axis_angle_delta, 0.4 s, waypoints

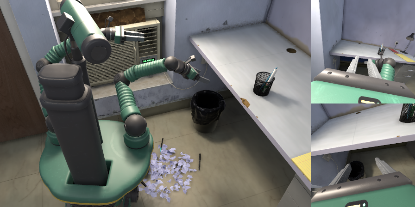R 426 -543 659, 41 -69 -60, -87 -49 -2, 88. L 475 -197 876, 17 -97 -18, -99 -17 0, 32. Camera -863 -374 1628, 73 6 -68, 7 -100 -1

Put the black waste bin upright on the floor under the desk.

right position: 3.5 0.7 -15.8; rotation: 0.89 -0.01 -0.45 4.8
left position: 0.0 0.0 0.0; rotation: -0.87 -0.31 0.38 0.1
